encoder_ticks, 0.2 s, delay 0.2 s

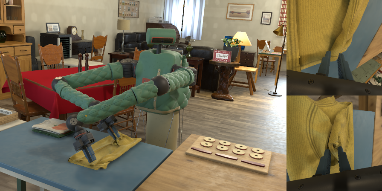R joints 77 38 -88 108 101 -54 52, 702 36 44, -11 63 -77, -13 75 64, 18. L joints 96 5 -122 57 80 -92 49, 1003 76 33, 14 64 -76, 0 77 64, 18. Torso joints 594. Base. Camera 2171 892 746, -87 -41 -25, -44 90 6
2921,2484,1049,3276,3199,1437,2637,18,3139,2100,657,2693,2961,1003,2606,18,594,0,0,2048

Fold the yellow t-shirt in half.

2946,2504,1048,3293,3198,1406,2650,24,3154,2095,672,2693,2991,1006,2616,27,593,0,0,2049
